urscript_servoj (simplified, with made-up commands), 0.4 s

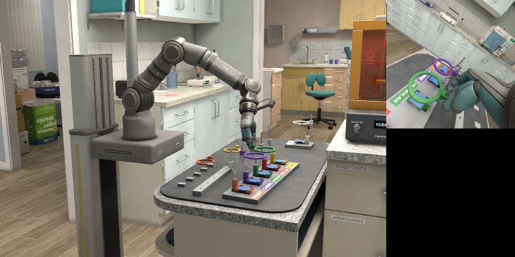R joints 9 36 21 90 -57 69 137, 548 -59 136, 21 -4 -98, -11 -99 1, 15, tips 13 20 104, 13 58 105, 6 37 62. Torso joints 547. Base. Camera 957 -1467 481, -40 90 -19, 91 41 -1
servoj([0.1566, 0.6335, 0.3656, 1.5711, -0.9977, 1.2016, 2.3946])
rq_move(208)
set_thumb([0.013, 0.020, 0.104])
set_index([0.013, 0.058, 0.105])
set_middle([0.006, 0.037, 0.062])
set_torso([0.547])
set_base([0.000, 0.000, 0.0000])

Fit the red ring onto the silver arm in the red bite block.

servoj([0.1690, 0.5081, 0.3944, 1.5634, -0.9412, 1.2530, 2.2525])
set_middle([0.005, 0.037, 0.063])
set_base([0.000, 0.000, 0.0001])
